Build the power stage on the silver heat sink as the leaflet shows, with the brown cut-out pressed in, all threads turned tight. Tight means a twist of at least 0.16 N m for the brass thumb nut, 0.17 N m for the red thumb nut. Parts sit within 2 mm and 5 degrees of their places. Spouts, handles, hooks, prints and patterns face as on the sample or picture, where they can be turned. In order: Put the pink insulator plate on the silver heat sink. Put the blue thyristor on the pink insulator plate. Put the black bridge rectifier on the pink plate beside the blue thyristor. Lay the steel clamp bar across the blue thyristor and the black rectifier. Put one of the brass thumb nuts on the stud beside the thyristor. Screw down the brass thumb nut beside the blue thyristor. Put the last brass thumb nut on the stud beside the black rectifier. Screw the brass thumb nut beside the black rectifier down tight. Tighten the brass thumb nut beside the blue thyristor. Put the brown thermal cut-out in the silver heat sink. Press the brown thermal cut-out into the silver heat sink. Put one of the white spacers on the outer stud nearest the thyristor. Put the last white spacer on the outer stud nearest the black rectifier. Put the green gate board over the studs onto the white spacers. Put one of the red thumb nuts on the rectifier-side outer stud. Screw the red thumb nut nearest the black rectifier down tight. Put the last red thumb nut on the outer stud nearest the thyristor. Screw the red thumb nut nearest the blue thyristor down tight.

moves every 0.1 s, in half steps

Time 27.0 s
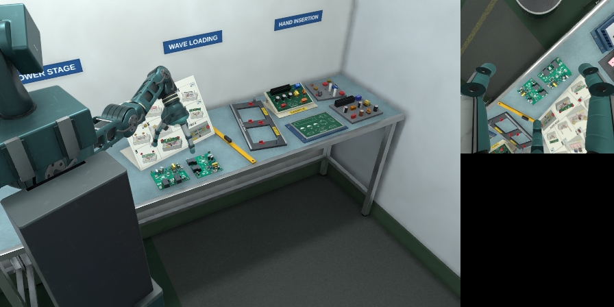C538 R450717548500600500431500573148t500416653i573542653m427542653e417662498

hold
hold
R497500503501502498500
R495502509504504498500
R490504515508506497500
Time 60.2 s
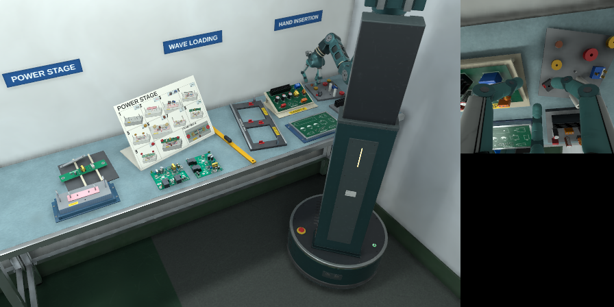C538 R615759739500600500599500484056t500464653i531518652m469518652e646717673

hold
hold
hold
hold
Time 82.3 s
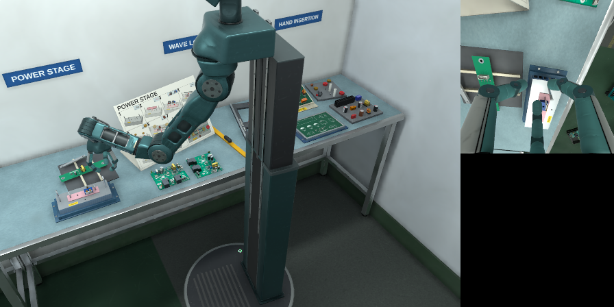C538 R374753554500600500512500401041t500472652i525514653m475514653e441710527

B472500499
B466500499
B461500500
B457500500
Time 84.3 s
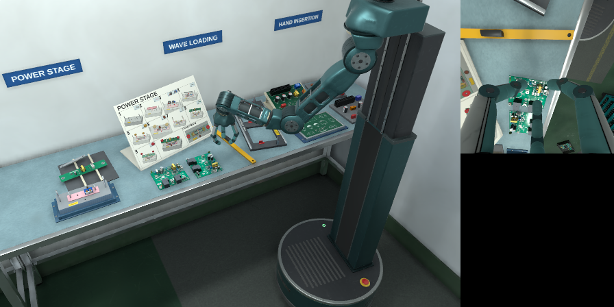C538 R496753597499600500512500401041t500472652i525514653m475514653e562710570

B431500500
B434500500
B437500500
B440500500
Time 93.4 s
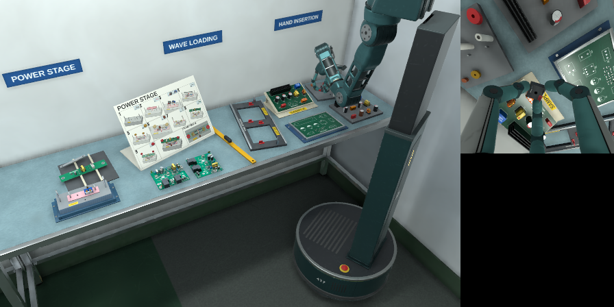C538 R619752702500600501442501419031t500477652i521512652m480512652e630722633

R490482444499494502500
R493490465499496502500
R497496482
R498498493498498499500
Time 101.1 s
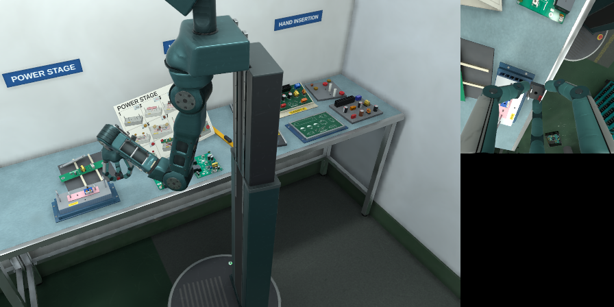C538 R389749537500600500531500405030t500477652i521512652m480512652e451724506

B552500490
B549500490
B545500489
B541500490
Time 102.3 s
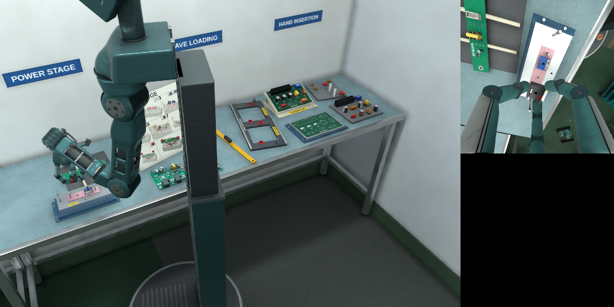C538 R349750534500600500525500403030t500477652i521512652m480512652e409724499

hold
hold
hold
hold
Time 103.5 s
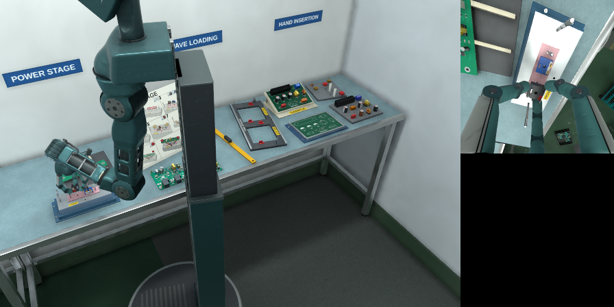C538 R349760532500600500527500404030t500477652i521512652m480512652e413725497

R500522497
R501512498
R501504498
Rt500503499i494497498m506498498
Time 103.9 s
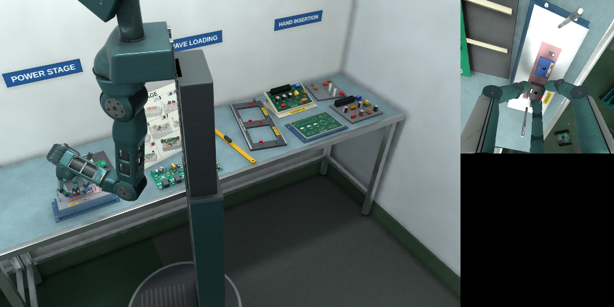C538 R349765531500600500528500404030t500477652i521512652m480512652e415725496

Rm506498498
Rm506498498
Rm506498498
Rm506498498
Rm506498498
Rm506498498
R500502500500496500500m506498498
R499504502m506498498
R500508500499496502500m506498498
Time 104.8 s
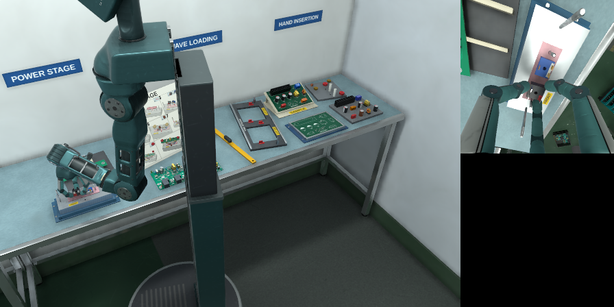C538 R349765532500600500530500405031t500477652i521512652m480512652e415725496

R500508500m506498498
R500508500m506498498
R500508500m506498498
Rm506498498
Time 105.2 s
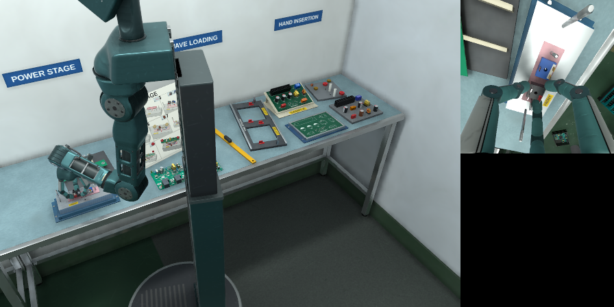C538 R349767531500600499531500405031t500477652i521512652m480512652e416725496

R500502500m506498498
Rm506498498
Rm506498498
Rm506498498
R500500500500502500500m506498498
R500502500500504500500m506498498
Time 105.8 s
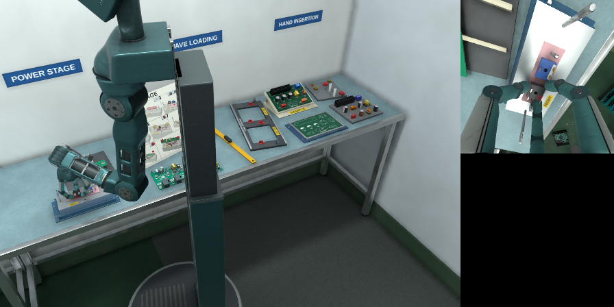C538 R349767531499600500530500405031t500477652i521512652m480512652e416725496

R500504500500504500500m506498498
R500504500500504500500m506498498
Rm506499498
Rm506499498
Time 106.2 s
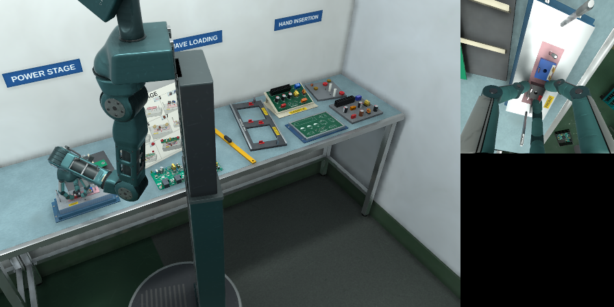C538 R349768532500600500528500404031t500477652i521512652m480512652e416725496

Rm506498498
Rm506498498
Rt500502499i496498498m504499498
Rt500501500i498499500m501500500
R500498500t500499500i501500500m499500500
R500492500t500499500i501501500m499501500
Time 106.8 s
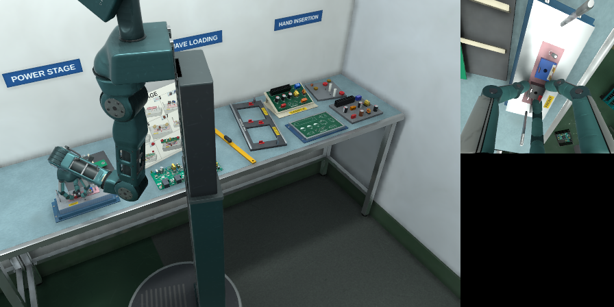C538 R349768531500600500528500404032t500476652i521512653m479512653e415725496

R500484500t500499500
R500470500
R500462500i501500500
R500468500m499500500
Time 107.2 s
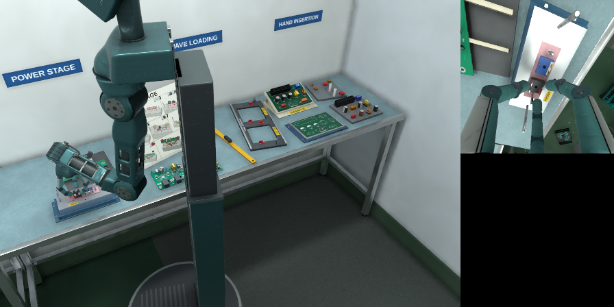C538 R349763532499600500528500404034t500475652i522513653m478513652e414725497

R500478500t500499500
hold
R500496500
hold
hold
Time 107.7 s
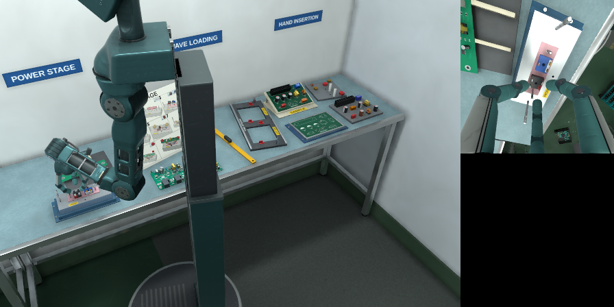C538 R349759532499600500528500404035t500474652i523513653m478513652e413725497

R499492504i499499500m501500500
R497484513t500506498i491495496m509495496
R491482535t500501500i498499500m502499500
R485488558t500504499i494497498m505497498
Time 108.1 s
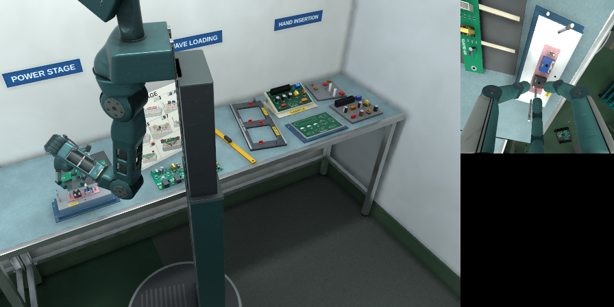C538 R348756535499600499528500404026t500477651i518510651m482510651e411724498

R480502582501498498500t500511496i486492493m513492494
R477512598501496498500t500499501i500500501m499500501
R475518607500494500500t500504499i495497498m505497498
R473520611502492501500t500494503i509505504m492505504
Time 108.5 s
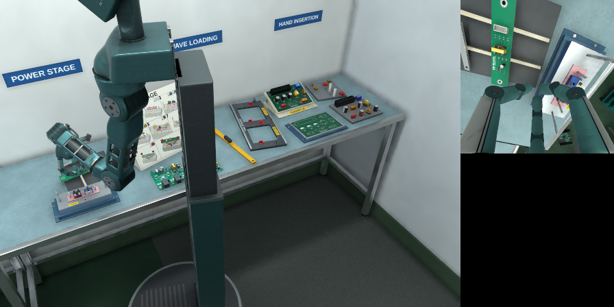C538 R343758555500600499530499405016t500481651i513507650m487508650e402721507

R473520611502490501500i507504503
R475520610502488501500
R473520609502486501500
R474520604502486501500
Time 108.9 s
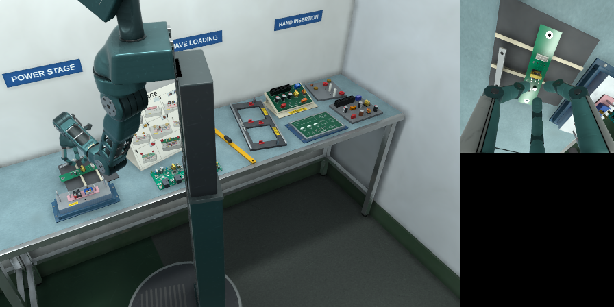C538 R337763579500600499538499408028t500477652i519511652m481511652e393715520

R478518591502488501500
R483514572503490500500
R488510548504492501500
R492506528503494503500
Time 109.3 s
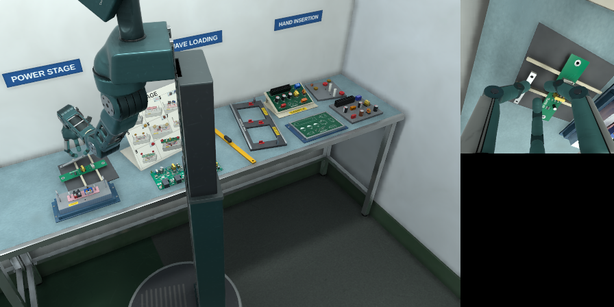C538 R334766595501600500545500411028t500477653i519511653m481511652e387707532

R495502512
hold
hold
hold
hold
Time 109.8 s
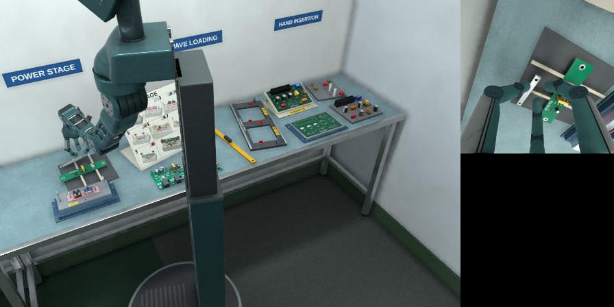C538 R333766597500600500546501411028t500477653i519511653m481511652e387706533

R500504500
R500510500
R502520501
R502528501
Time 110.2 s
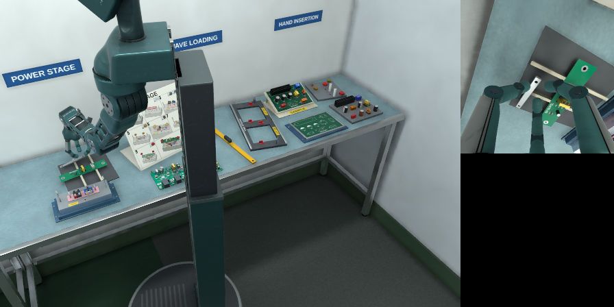C538 R333769597500600500546500411028t500477653i519511653m481511652e387706533

R500530500498500499500
R500530500
R500522500
R500514500
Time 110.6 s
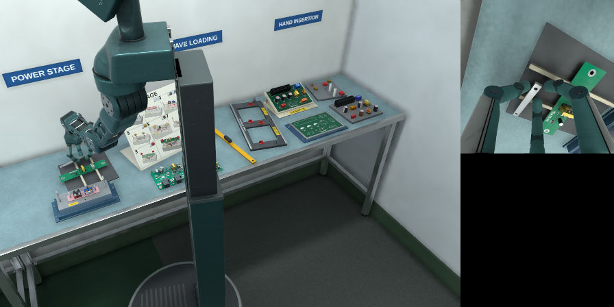C538 R333775597500600500546499411028t500477653i519511653m481511652e386704534

hold
hold
hold
Rt500505500i496497500m504498500
hold
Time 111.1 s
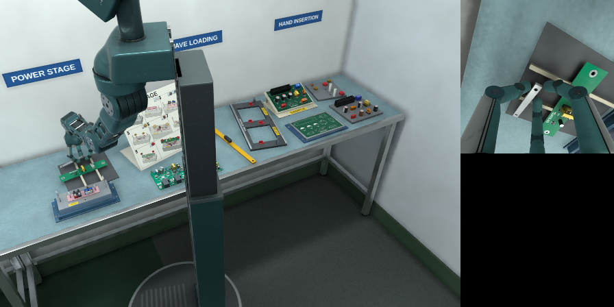C538 R333775597500600500546500411024t500480653i518510653m482510652e386704534

Rt500505500i495497500m504498500
Rt500502499i497498499m502499499
Rt500503498i496498497m504498498
Rt500505498i495497497m505497498
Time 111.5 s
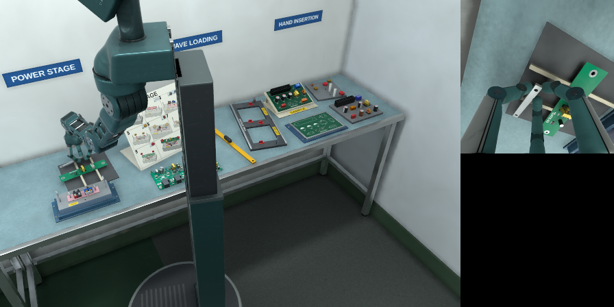C538 R333775597500600500546500411019t500482652i515508652m485509652e386704534

R504500501i496498499m504498499
R509500505t500504499
R515498507i497498499
R516498509
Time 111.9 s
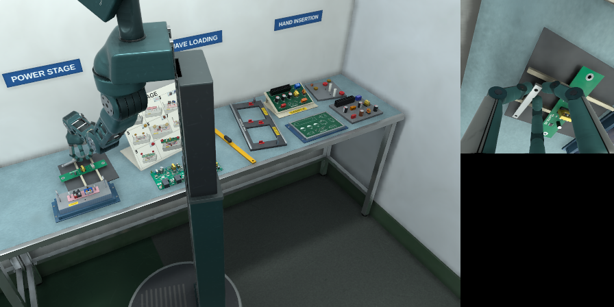C538 R335775598500600500546500411018t500482653i514508652m486508652e387705534

R519500508
R521502510
R518502510
R515504507
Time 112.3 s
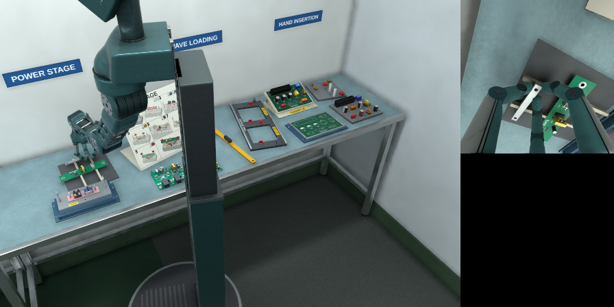C538 R339775600500600500546500411018t500482653i514508652m486508652e389706535

R509504505
Ri498498498m501498499
Ri498497498m501498499
Ri498497498m501498499
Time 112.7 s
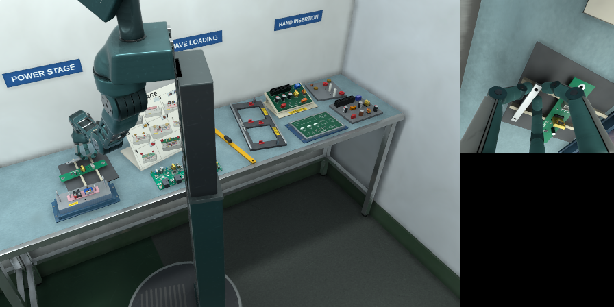C538 R340776600500600500546500411017t500482653i514508652m486508652e390706535

Ri498497499m501498499
Rt500502500i499499500m501499500
Rt500499500i500500501m500500501
Ri501500500m499500500
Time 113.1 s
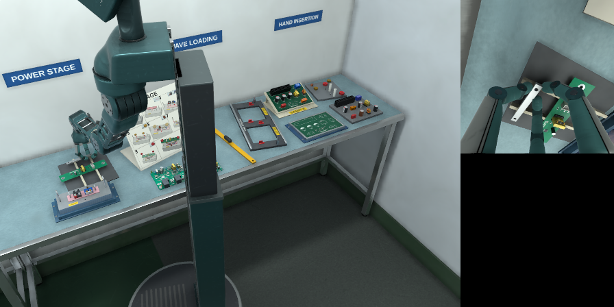C538 R340776600500600500546500411019t500482653i515509653m485508652e390706535

Rt500498500i501501499m499501500
Rt500497500i502501499m498501500
Rt500496500i503502500m497502500
Rm497502500
Rt500496501
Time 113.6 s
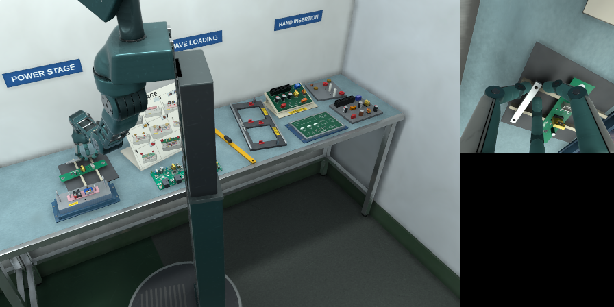C538 R340776600500600500546500411024t500480652i518510652m483510652e390706535

R500494500t500496501
R500486500t500496501
R491476495t500499500
R473468485t500501500
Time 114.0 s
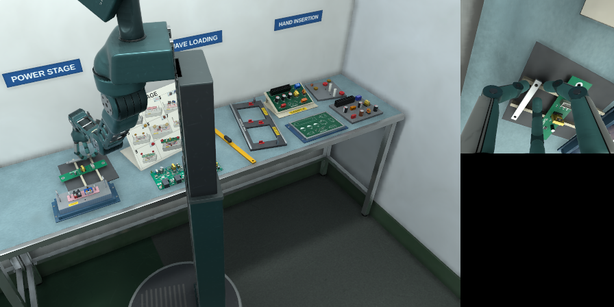C538 R339773600500600500546500411028t500475653i518511652m482511652e390707534

R466470481t500502500i501501500m499500500
R469480484
R482492490
hold
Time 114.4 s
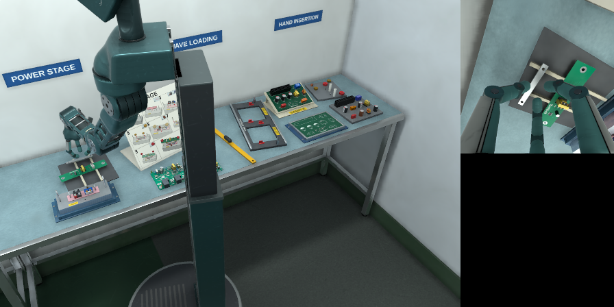C538 R333769597500600500546500411028t500477653i519511652m481511652e387705533

R498500499
hold
hold
hold
R500502500
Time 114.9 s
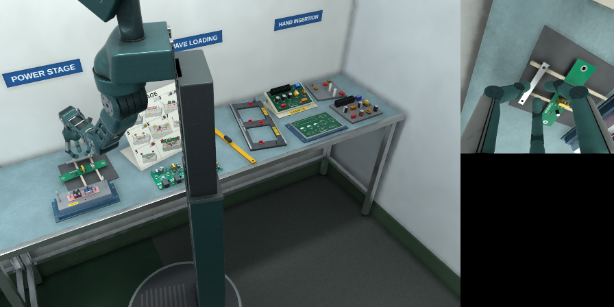C538 R333769596500600500546500411028t500477653i519511652m481511652e387705533

R502506501
R502512501
R500516500
R500522500500502500500
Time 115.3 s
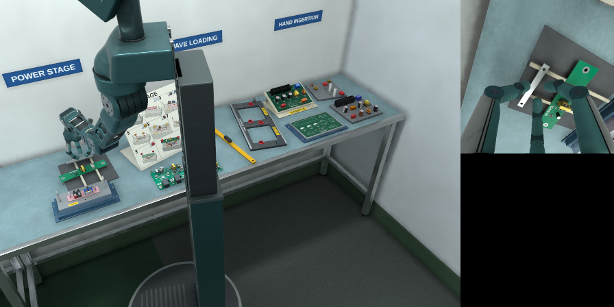C538 R333771597500600500546499411028t500477653i519511652m481511652e387705534

R500526500
R500524500
R500518500
R500514500500500503500
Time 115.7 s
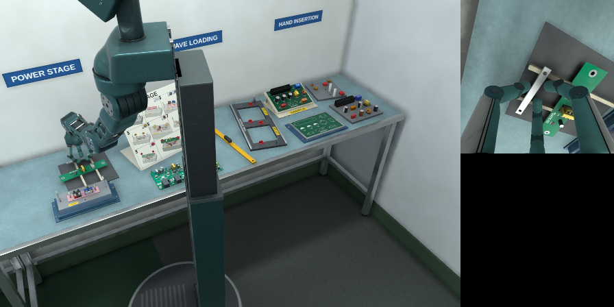C538 R333776597500600500546500411028t500477653i519511652m481511652e386704534

R501510498
hold
hold
hold
Rt500505500i496498500m504498500
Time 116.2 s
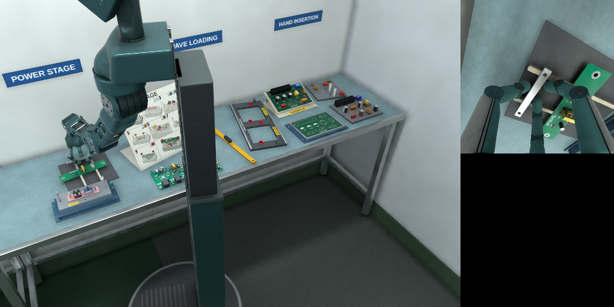C538 R333777596499600500545500411028t500478653i519511652m481511652e386704534

hold
Rt500505500i496498500m504498500
Rt500502499i498499499m501499499
Rt500503498i496498498m503498498
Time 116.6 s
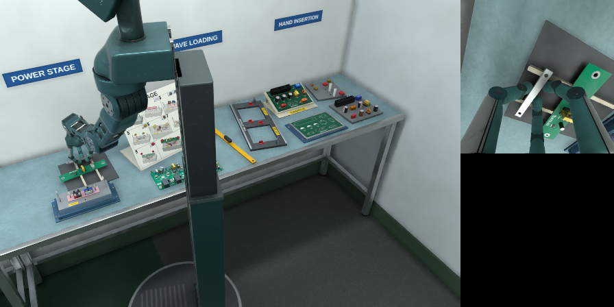C538 R333777596499600500545500411021t500482653i516509652m484509652e386704534

hold
R500496500t500504499i496498499m504498499
R500492500
R500486500m503498499
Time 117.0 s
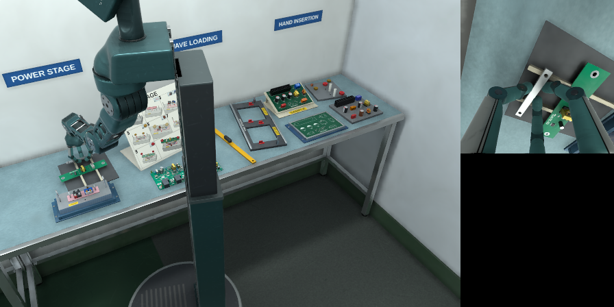C538 R333776596499600500545500411018t500482653i515509652m485508652e386705534

R500480500t500504498
R500480500
R500484500
R500490500
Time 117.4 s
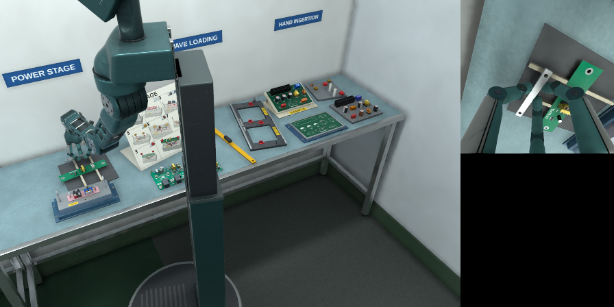C538 R333772597499600500546500411018t500482652i515509652m485508652e387705534

hold
R500498500
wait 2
R501492496
R502482491
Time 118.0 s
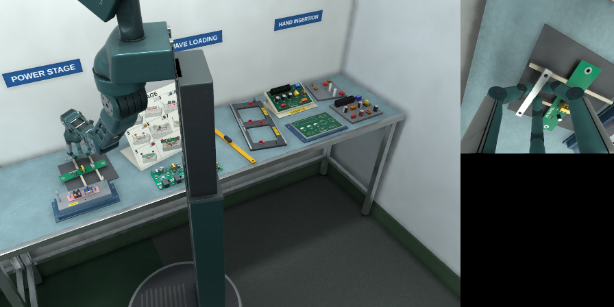C538 R333771596499600500545500411018t500482652i515509652m485508652e387706533

R508474475500502500500
R516472456
R525474434500504500500i498498499m502497499
R531478421i498498499m502497499
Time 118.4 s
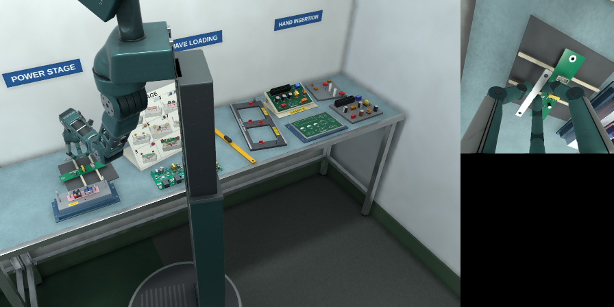C538 R336766588499600500544500410018t500482652i515509652m485508652e392712526

R534482414498504499500i498498499m502497499
R532486409498504499500i498498499m502497499
R531488411i498498499m502497499
R534488411i498498499m502497499
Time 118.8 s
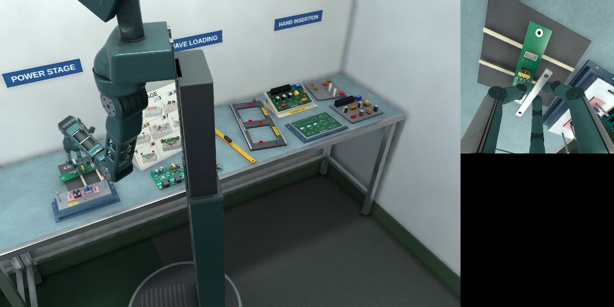C538 R343763571499600500542500409018t500482652i515509652m485508652e402720512

R534488411i498497499m502497499
R532488409i498497499m502497499
R533488412498498499500i498497499m502497499
R530490415498496499500i498497499m502497499
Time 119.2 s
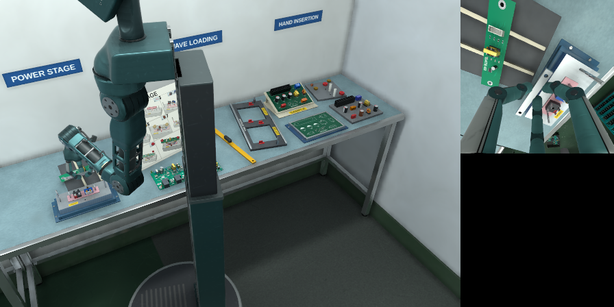C538 R351760549499600500542500409018t500482652i515509652m485508652e412724501

R527492426i498497499m502497499
R522492440498496499500t500504499i498497499m502497499
R517494459i498497498m502497498
R508496475500498500500i498497498m502497498
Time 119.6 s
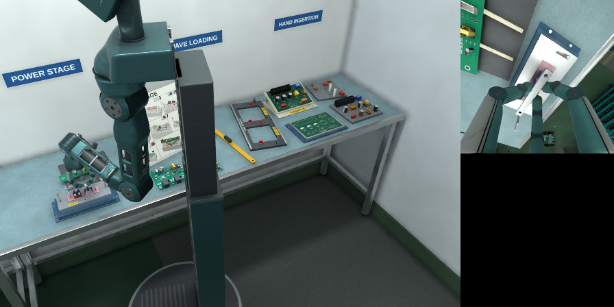C538 R356758536500600500545500410018t500482653i515509652m485508652e420725495

R503500490i498498498m501497498
Ri499498499m501497499
R500500500i499498499m501497499
Ri499498499m501497499
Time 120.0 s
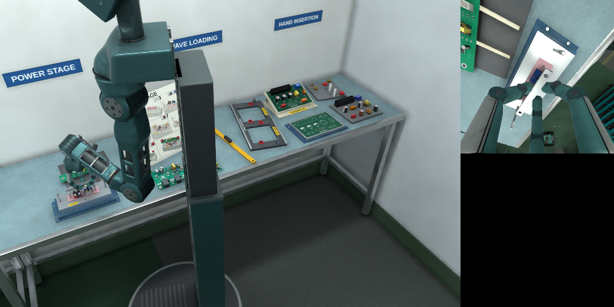C538 R356758535500600500545500411018t500482653i515509652m485509652e421726495

Ri499497500m502497499
Ri499497500m502497499
Rt500504498i498497499m502497499
Ri498497499m501497499
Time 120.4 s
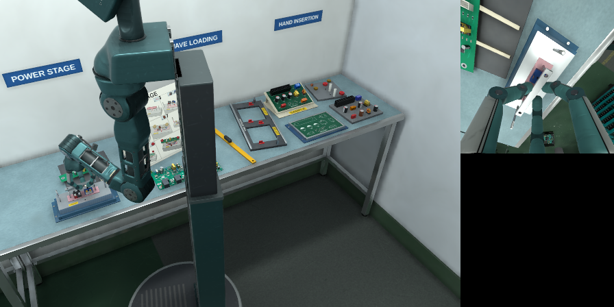C538 R356758535500600500545500411018t500482653i515509652m485508652e421726495

Ri499497499m501497499
R500502500500498503500i499497499m501497499
R501506498500498506500i499497499m501497499
R503508500502500507500i499497499m501497499
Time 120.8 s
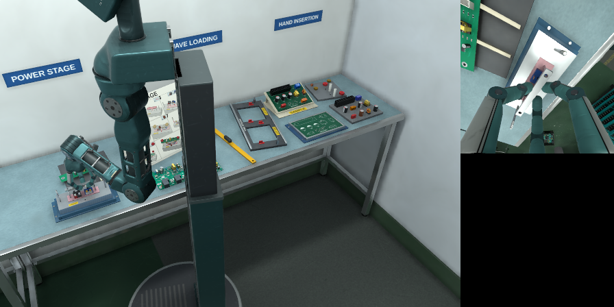C538 R356759535498600500546501411018t500482653i515509652m485508652e422726494

R503510500502500507500i499497499m501497499
R502510501i499497499m501497499
R500510500i499497499m501497499
R500508500i499497499m501497499
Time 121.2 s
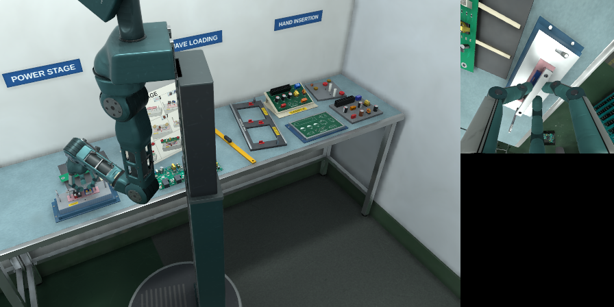C538 R357761535495600501545503411018t500482653i515509652m485508652e425726493

R500508500i499497499m502497499
Ri499497499m502497499
Ri499497499m501497499
Ri499497499m501497499
Ri499497499m502497499
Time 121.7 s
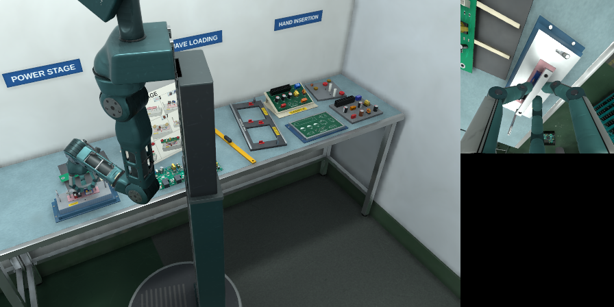C538 R357762535495600501545503411018t500482653i515509652m485508652e425726493

Ri499497499m502497499
R500502500i499497499m502497499
R500504500i499497499m502497498
Ri499497499m502497498
Ri499497499m501497499
